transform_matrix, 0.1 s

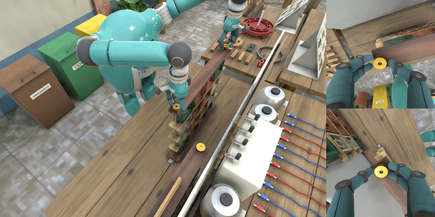R 543 -174 485, 0 0 -100, -95 33 0, 34, tips 0 -26 146, 12 25 146, -12 25 146. L 443 274 485, 0 0 -100, -12 -99 0, 33, tips 0 26 145, 12 -25 146, -12 -25 146. Base. Camera 839 -498 1049, -46 40 -80, 68 73 -3
right matrix: -0.325 -0.946 0.000 0.543 -0.946 0.325 -0.003 -0.174 0.003 -0.001 -1.000 0.485; gripper: 0.034; thumb: 0.000 -0.026 0.146; index: 0.012 0.025 0.146; middle: -0.012 0.025 0.146
left matrix: 0.993 -0.116 -0.004 0.443 -0.116 -0.993 -0.003 0.274 -0.003 0.004 -1.000 0.485; gripper: 0.033; thumb: 0.000 0.026 0.145; index: 0.012 -0.025 0.146; middle: -0.012 -0.025 0.146
base: 0.000 0.000 0.000

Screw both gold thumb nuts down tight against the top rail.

right matrix: 0.166 -0.986 0.001 0.543 -0.986 -0.166 -0.001 -0.173 0.002 -0.001 -1.000 0.486; gripper: 0.035
left matrix: 0.928 0.372 -0.002 0.444 0.372 -0.928 -0.005 0.274 -0.003 0.004 -1.000 0.485; gripper: 0.034; middle: -0.012 -0.024 0.146
